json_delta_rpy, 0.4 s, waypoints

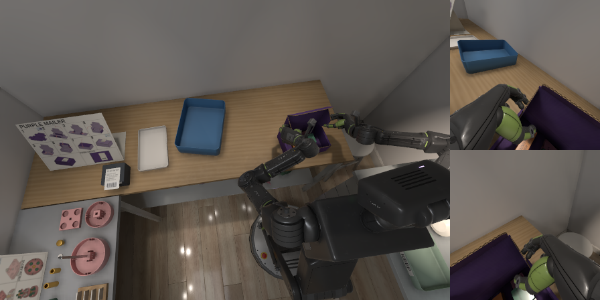R 515 -175 183, 43 59 -68, 69 -70 -18, 43, tips 15 18 124, 24 78 125, 6 75 125, -10 40 66, -21 40 59. L 500 16 187, 54 -50 -68, -54 -82 19, 43, tips 15 -18 125, 23 -78 126, 6 -74 125, -10 -40 66, -21 -39 59. Base. Camera 7 396 1130, 41 -3 -91, -14 -99 -3

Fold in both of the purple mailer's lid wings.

{"right": {"position": {"x": 6.4, "y": 23.2, "z": -0.9}, "rotation": {"roll": 0.0, "pitch": 0.1, "yaw": 0.3}, "grip": 0.44, "thumb": {"thumb_x": 0.1, "thumb_y": -0.3, "thumb_z": 0.0}, "index": {"index_x": 0.0, "index_y": -4.0, "index_z": 0.0}, "middle": {"middle_x": 0.0, "middle_y": -0.2, "middle_z": -0.1}, "ring": {"ring_x": 0.0, "ring_y": 0.0, "ring_z": -0.1}, "little": {"little_x": 0.3, "little_y": 0.0, "little_z": 0.0}}, "left": {"position": {"x": 10.9, "y": -21.3, "z": 0.2}, "rotation": {"roll": 0.0, "pitch": 0.1, "yaw": -0.5}, "grip": 0.43, "thumb": {"thumb_x": 0.3, "thumb_y": 0.4, "thumb_z": 0.4}, "index": {"index_x": 0.4, "index_y": 5.2, "index_z": -0.4}, "middle": {"middle_x": 0.0, "middle_y": -0.2, "middle_z": 1.1}, "ring": {"ring_x": 0.0, "ring_y": 0.0, "ring_z": 0.1}, "little": {"little_x": 0.3, "little_y": 0.0, "little_z": 0.0}}, "base": {"forward": 0.1, "left": 0.0, "turn_left": 0.0}}
